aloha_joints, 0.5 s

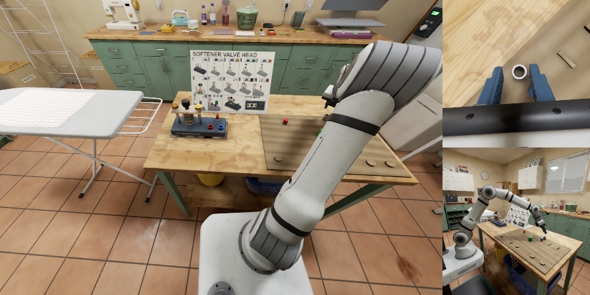R joints 37 28 88 -8 35 -165, 589 -428 87, 34 -36 -87, -73 -69 1, 34. Torso joints 321. Base. Camera 0 146 527, 63 -3 -77, -5 -100 0
[0.653, 0.487, 1.531, -0.148, 0.615, -2.887, 0.31, 0.321, 0.000, 0.000, 0.000]

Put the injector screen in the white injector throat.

[0.658, 0.501, 1.509, -0.167, 0.619, -2.862, 0.31, 0.321, 0.000, 0.000, 0.000]
